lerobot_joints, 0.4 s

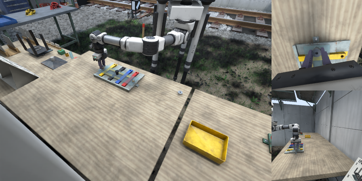R joints 34 96 93 82 83 88 -6, 395 -569 52, 0 0 -100, -94 33 0, 27. Torso joints 624. Base. Camera 1218 -251 615, -72 -6 -70, -8 100 0
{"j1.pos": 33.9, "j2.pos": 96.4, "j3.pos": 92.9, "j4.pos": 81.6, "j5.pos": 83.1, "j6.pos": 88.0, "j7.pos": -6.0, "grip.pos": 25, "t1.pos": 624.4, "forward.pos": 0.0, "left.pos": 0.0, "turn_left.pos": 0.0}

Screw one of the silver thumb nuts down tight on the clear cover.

{"j1.pos": 33.9, "j2.pos": 95.4, "j3.pos": 91.7, "j4.pos": 81.6, "j5.pos": 84.3, "j6.pos": 89.1, "j7.pos": 43.6, "grip.pos": 0, "t1.pos": 624.4, "forward.pos": -0.1, "left.pos": -0.1, "turn_left.pos": 0.0}
